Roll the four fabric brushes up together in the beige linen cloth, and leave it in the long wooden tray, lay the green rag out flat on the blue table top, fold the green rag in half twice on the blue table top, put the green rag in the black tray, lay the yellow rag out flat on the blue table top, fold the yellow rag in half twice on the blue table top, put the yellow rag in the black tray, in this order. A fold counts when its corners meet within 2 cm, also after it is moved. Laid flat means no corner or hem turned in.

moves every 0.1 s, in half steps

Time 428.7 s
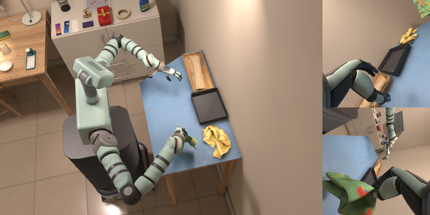C559 R502852414548586515482493598000t512529606i517543606m503541606e440818332 L491871524533594491409534524058t513496604i518426605m503426605e402841585

R481500440
R481502440496500499500
R482502438
R482502438
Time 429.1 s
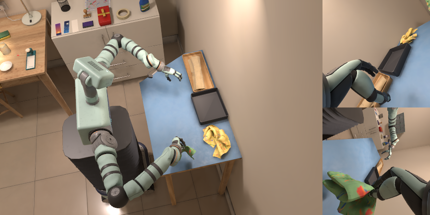C559 R499853402549586514482494598000t512529606i517543606m503541606e427810328 L491871523533594491409534524058t513496604i518426605m503426605e402841585

R483502440497500501500
R484506443
R484506445496500499500
R485506447496500499500e470480501
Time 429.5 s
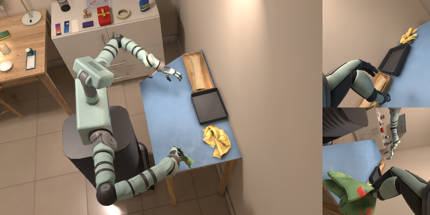C559 R495854388549586512482496598000t512529606i517543606m503541606e418800328 L491871523533594491409534524058t513496604i518426605m503426605e402841585

R486506450496500499500e475500494
R487506454496500501500e478508491
R485510460496500501500e483506495
R486514464494500500500e485504495
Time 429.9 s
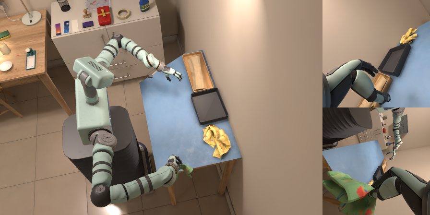C559 R493857378549586510482499598000t512529606i517543606m503541606e412800327 L491871523533594491409534524058t513496604i518426605m503426605e402841585

R489520469492500500500
R491528476490500499500
R491538481490500499500 L497498501
R493542483490500499500
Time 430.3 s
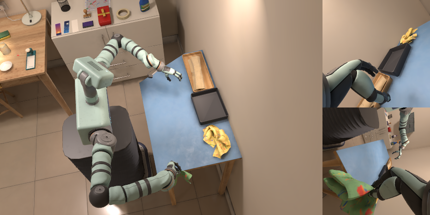C559 R491865372550586504482506598000t512529606i517543606m503541606e411801327 L491871524533594491409534524058t513496604i518426605m503426605e402841585

R493538487490500499500
R494526494492500498500
R494512498
hold
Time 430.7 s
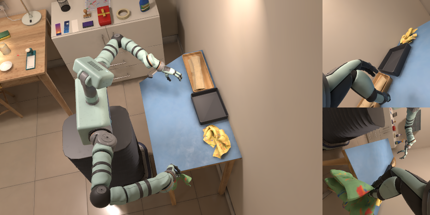C559 R490870371551586501482510598000t512529606i517543606m503541606e411801327 L491871524533594492409534524058t513496604i518426605m503426605e402841585

hold
hold
hold
R500498500
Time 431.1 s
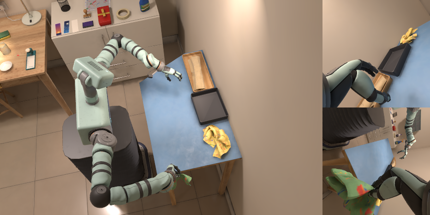C559 R491870371551586501482510598000t512529606i517543606m503541606e411801327 L491871524533594492409534524058t513496604i518426605m503426605e402841585

R499498502
R499498504
hold
hold
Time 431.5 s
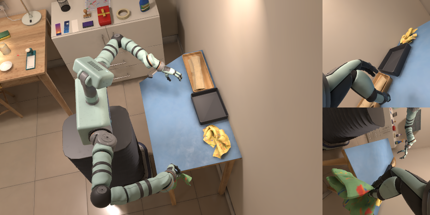C559 R491870371551586501482510598000t512529606i517543606m503541606e412801327 L491871524533594491409534524058t513496604i518426605m503426605e402841585

hold
hold
hold
hold
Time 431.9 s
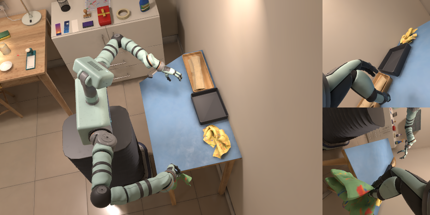C559 R491870371551586501482510598000t512529606i517543606m503541606e412801327 L491871524533594491409534524058t513496604i518426605m503426605e402841585

hold
hold
R497506501496500499500
R497516501494500498500
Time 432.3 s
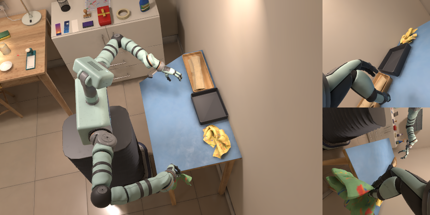C559 R491872371551586499482512598000t512529606i517543606m503541606e412801327 L491871524533594492409534524058t513496604i518426605m503426605e402841585

R497524501492500500500
R497528503490500499500
R498530506490500497500
R498532508489500496500
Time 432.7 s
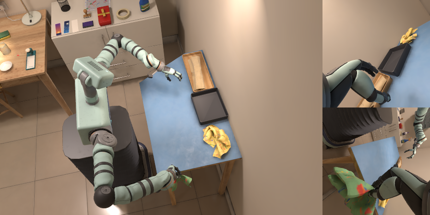C559 R491878372552585494482518597000t512529606i517543606m503541606e415803327 L491871524533594492409534524058t513496604i518426605m503426605e402841585

R496532507486500498500
R496530507484500497500
R496528507484502497500
R495528511484500497500
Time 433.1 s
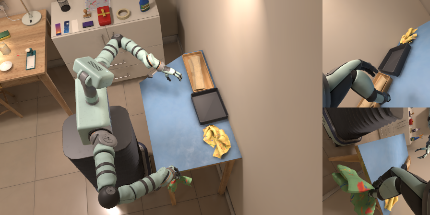C559 R491885373554583484483529594000t512529606i517543606m503540606e419805327 L491871524533594491409534524058t513496604i518426605m503426605e402840585

R495530515482500497500
R494532519480500498500
R493528523478500497500
R494522527478500495500
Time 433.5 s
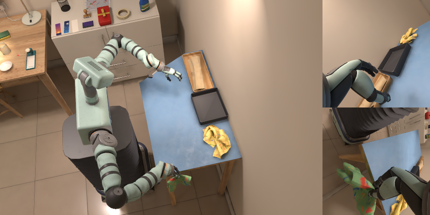C559 R490893378556578471483545588000t512529606i517543606m503540606e425810327 L491871524533594492409534524058t513496604i518426605m503426605e402840585

R493514529483500495500
R493508529489500496500
R492504531490500497500
R491502535492500498500
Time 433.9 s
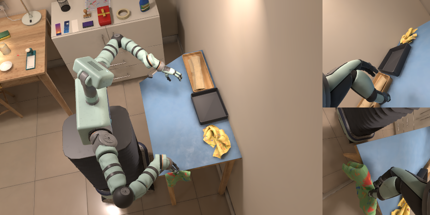C559 R488896384558573464485553583000t512530606i517543606m503540606e432815329 L491871524533594492409534524058t513496604i518426605m503426605e402840585

R492500537494500498500
R492498537496500501500
R491498535496500501500
R491498535
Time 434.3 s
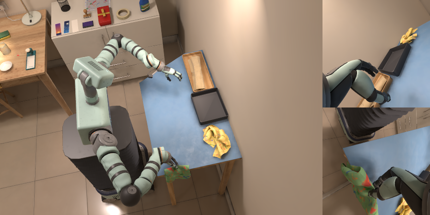C559 R487896392558572461485556581000t512530606i517543606m503540606e438819331 L491871524533594491409534524058t513496604i518426605m503426605e402840585

R491498535
R491496535
R491496535
R491498535
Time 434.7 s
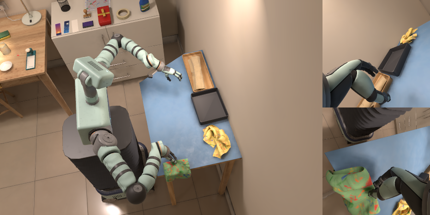C559 R486896400558572461485556581000t512530606i517543606m503540606e444823334 L491871524533594492409534524058t513496604i518426605m503426605e402840585

R492498531
R494498527
R493498523
R495496517
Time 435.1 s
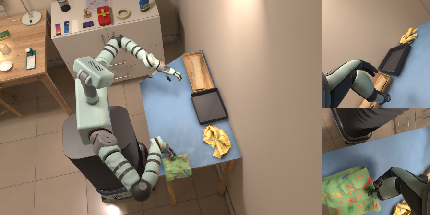C559 R484896406558572461485556581000t512530606i517543606m503540606e449826338 L491871524533594491409534524058t513496604i518426605m503426605e402840585

hold
R497498501
hold
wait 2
R497496501
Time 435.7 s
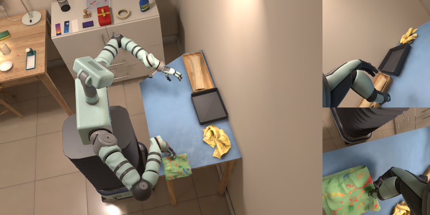C559 R484896407558572461485556581000t512530606i517543606m503540606e450827338 L491871524533594491409534524058t513496604i518426605m503426605e402840585

R497498510
R497500518501502498500
R495500522
R495500524500504500500
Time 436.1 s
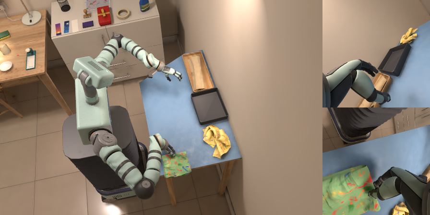C559 R484896410558572461486556582000t512530606i517543606m503540606e452829341 L491871524533594491409534524058t513496604i518426605m503426605e402840585

R498500520500508500500
R502498515500510500500e521504521
R507498513500512500500
R513500512500516500500
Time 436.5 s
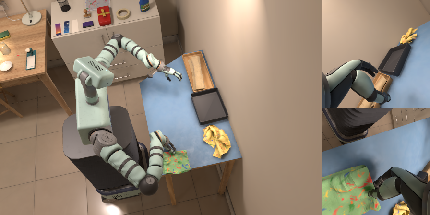C559 R485897414554572456493556583000t512530606i517543606m503540606e457830345 L491871524533594491409534524058t513496604i518426605m503426605e402840585

R518500510500520500500
R520498508500522500500
R520498508500524500500
R521498507501524498500
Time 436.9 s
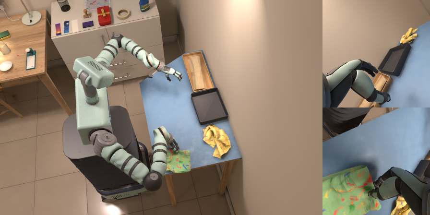C559 R490897416545572447508556582000t512530606i517543606m503540606e461832350 L491871524533594491409534524058t513496604i518426605m503426605e402840585

R521496507501522498500
R520496504500522500500
R518498502502520501500
R520498502503520499500
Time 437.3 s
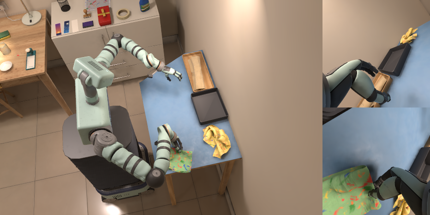C559 R494897416536572441521555580000t512530606i517543606m503540606e464832354 L491871524533594491409534524058t513496604i518426605m503426605e402840585

R520496502501520498500
R520496502501520498500
R521496500503520499500
R520496498503520499500
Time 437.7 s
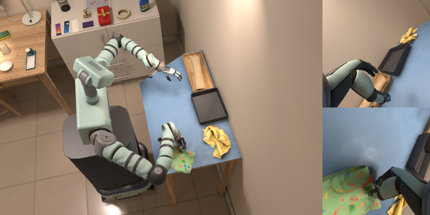C559 R499897417526573437534554577000t512530606i517543606m503540606e466832357 L491871524533594491409534524058t513496604i518426605m503426605e401840585

R520496498503518499500
R517498499503516499500
R513498498501512498500
R509496497501510498500
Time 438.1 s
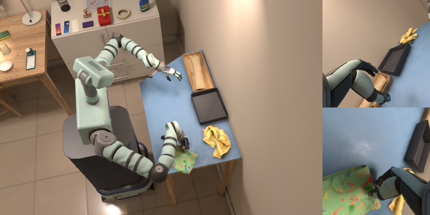C559 R503897416520573435543553573000t512530606i517543606m503540606e467832359 L491871524533594491409534524058t513496604i518426605m503426605e401840585

R504496499
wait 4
R499498497
hold
R497498497
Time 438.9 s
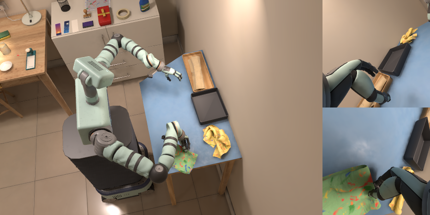C559 R503897416519573435544553572000t512530606i517543606m503540606e468832359 L491871524533594491409534524058t513496604i518426605m503426605e401840585

hold
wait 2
Rt501513496i500493498m500496498
R500496500t501505498i500501500m500504499
Rt501496499i501512501m500514500
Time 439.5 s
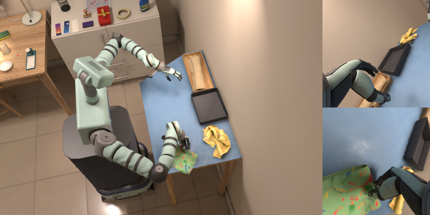C559 R503897416519573435544553572001t512529605i517543606m503543606e467832359 L491871524533594491409534524058t513496604i518426605m503426605e401840585

Rt501493499i500513500m501517500
Rt501492499i500516499m501513499
Ri500507499m500505499
Rt500498500i500502499
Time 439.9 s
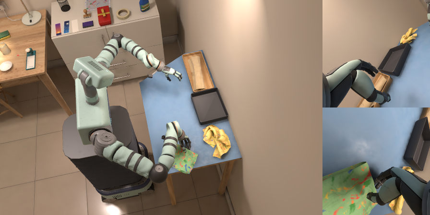C559 R503897416519573435544553572022t513523604i518558606m504557605e468832359 L491871524533594491409534524058t513496604i518426605m503426605e401840585

hold
R498496499
R497494501
R499494502
hold
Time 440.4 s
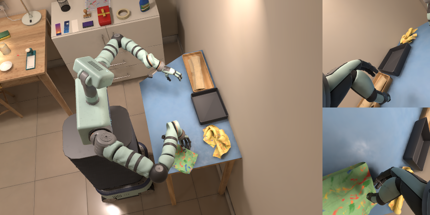C559 R503897417519573435544553572022t513522604i518556605m503556605e468832360 L491871524533594491409534524058t513496604i518426605m503426605e401840585

R500494500
hold
hold
hold
R503496509t500494500i500506500m500506500
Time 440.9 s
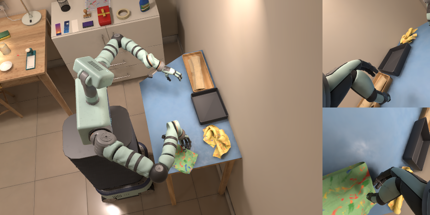C559 R504896417519573435544553572022t513522604i518556605m503556605e468832360 L491871524533594491409534524058t513496604i518426605m503426605e401840585

R510494520t500491500i500509500m500509500
R513488525503500499500
R512482523505500497500
R512470516509500497500
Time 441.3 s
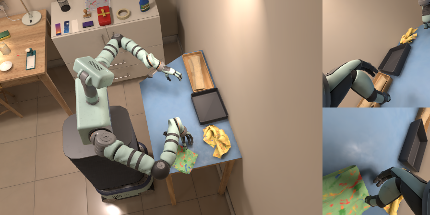C559 R506895421519574436545552573037t513515604i518564605m503565605e470832364 L491871524533594491409534524058t513496604i518426605m503426605e401840585

R510456509511498497500
R505454504514496496500
R501460498516496497500
R497466489518496495500
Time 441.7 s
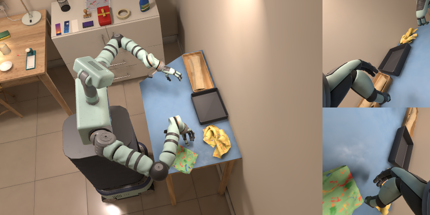C559 R508886423522580445544542579039t513514604i518565605m503565605e468828360 L491871524533594491409534524058t513496604i518426605m503426605e401840585

R498470479521496494500
R497474470525494495500
R497476461527492494500
R497478455528492492500
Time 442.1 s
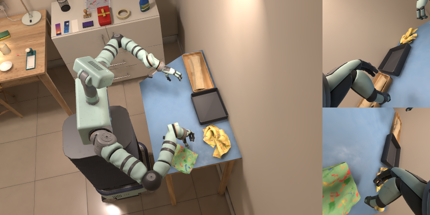C559 R508881419527587459542528586039t513514604i518565605m503565605e459826347 L491871524533594491409534524058t513496604i518426605m503426605e401840585

R496480453528492492500
R495482450529492494500
R497486449529492494500
R497490451527492494500
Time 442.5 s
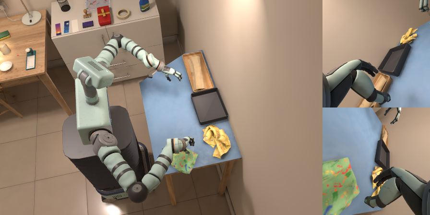C559 R508877409534592480537506593039t513514604i518565605m503565605e444822334 L491871524533594491409534524058t513496604i518426605m503426605e401840585

R495492455527490494500
R495496456526490496500
R495500456526490496500
R495504455525490495500
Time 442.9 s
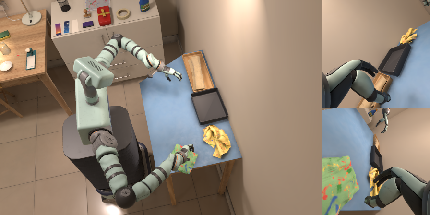C559 R507877400538592502531485594039t513514604i518565605m503565605e433817328 L491871524533594491409534524058t513496604i518426605m503426605e402840585

R497508451525490495500
R496510453525490495500
R495510456525490495500e471556485
R494506471516494497500e478552485
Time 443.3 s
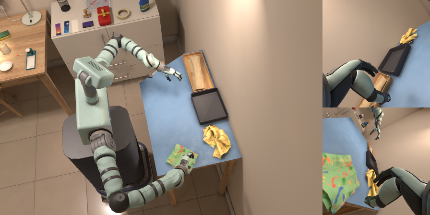C559 R507879389541588524522465591039t513514604i518565605m503565605e425823325 L491871524533594491409534524058t513496604i518426605m503426605e402841585

R495500488505498497500e492522498
Re500506500
hold
hold
